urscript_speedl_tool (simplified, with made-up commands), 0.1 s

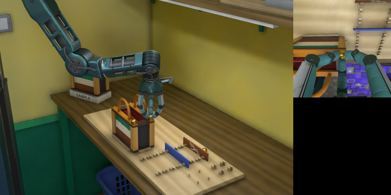R 11 643 1349, 0 100 -1, 0 -1 -100, 13, tips 0 -15 152, 13 8 153, -13 7 153. Base. Camera 813, 0 39 92, 100 1 0

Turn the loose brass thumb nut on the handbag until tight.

speedl(in_tool([0.001, 0.000, 0.003, 0.02, -0.03, 2.22]), a=5)
rq_move(233)
set_thumb([0.000, 0.000, 0.000])
set_index([0.000, 0.000, 0.000])
set_middle([0.000, 0.000, 0.000])
set_base([0.000, 0.000, 0.00])
